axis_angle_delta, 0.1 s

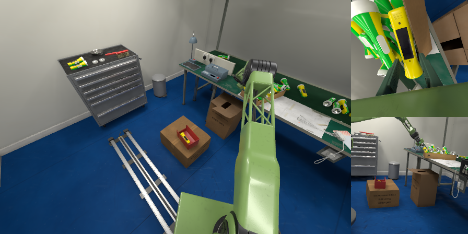R 1230 -216 850, 47 -50 -73, -36 65 -67, 45. Base. Camera 19 212 1597, 67 15 -73, 22 -98 0

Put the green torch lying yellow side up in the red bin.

position: 0.6 -0.7 -0.8; rotation: -0.05 -0.30 0.95 0.4
base: 0.0 0.0 0.0
